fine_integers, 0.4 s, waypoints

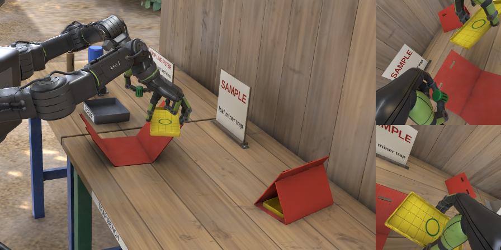R 560 125 183, 0 2 -100, 97 26 0, 78, tips 15 -8 124, 24 85 125, 7 86 125, -10 43 56, -22 42 51. L 420 319 174, -1 0 -100, -100 -3 1, 10, tips 19 -29 107, 18 -63 108, 6 -45 63, -10 -43 56, -22 -42 51. Base. Camera 887 -1348 823, -16 90 -40, 98 21 7
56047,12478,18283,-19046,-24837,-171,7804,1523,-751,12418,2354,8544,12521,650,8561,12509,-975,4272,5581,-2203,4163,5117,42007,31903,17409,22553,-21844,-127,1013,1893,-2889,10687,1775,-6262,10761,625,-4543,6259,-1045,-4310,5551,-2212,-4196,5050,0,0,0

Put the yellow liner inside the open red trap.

55688,12848,18479,-19071,-24888,-164,6380,1506,481,12666,2353,7877,12486,636,7983,12437,-990,4219,5630,-2140,4081,5187,41675,32249,17477,22556,-21845,-42,0,1873,-3307,10482,1873,-5483,10326,627,-4545,6251,-1067,-4340,5539,-2136,-4096,5133,-6754,6924,-669
